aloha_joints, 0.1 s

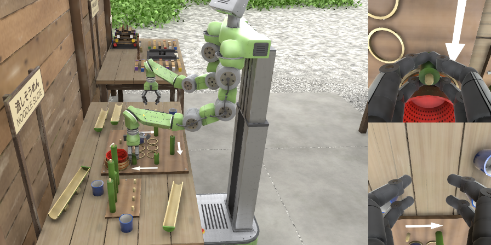R joints 35 -9 66 49 130 135 -85, 440 -451 131, 0 0 -100, -100 0 0, 51, tips 19 -33 147, 18 34 146, -18 34 146, -18 -34 147. L joints -11 -1 52 45 41 -120 -38, 533 110 62, 0 0 -100, 0 100 0, 0, tips 19 4 146, 18 -7 147, -18 -6 146, -18 6 145. Torso joints 712. Base. Camera 422 1646 1086, -9 -88 -47, -100 8 3
[-0.192, -0.010, 0.911, 0.791, 0.709, -2.087, -0.672, 0.00, 0.019, 0.004, 0.146, 0.018, -0.007, 0.147, -0.018, -0.006, 0.146, -0.018, 0.006, 0.145, 0.615, -0.153, 1.151, 0.861, 2.262, 2.359, -1.491, 0.41, 0.019, -0.033, 0.147, 0.018, 0.034, 0.146, -0.018, 0.034, 0.146, -0.018, -0.034, 0.147, 0.712, 0.000, 0.000, 0.000]

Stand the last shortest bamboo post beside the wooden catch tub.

[-0.192, -0.008, 0.902, 0.791, 0.702, -2.076, -0.677, 0.00, 0.018, -0.009, 0.139, 0.018, 0.013, 0.136, -0.018, 0.012, 0.137, -0.018, -0.011, 0.137, 0.615, -0.153, 1.151, 0.861, 2.262, 2.359, -1.491, 0.41, 0.019, -0.033, 0.147, 0.018, 0.034, 0.146, -0.018, 0.034, 0.146, -0.018, -0.034, 0.147, 0.712, 0.000, 0.000, 0.000]
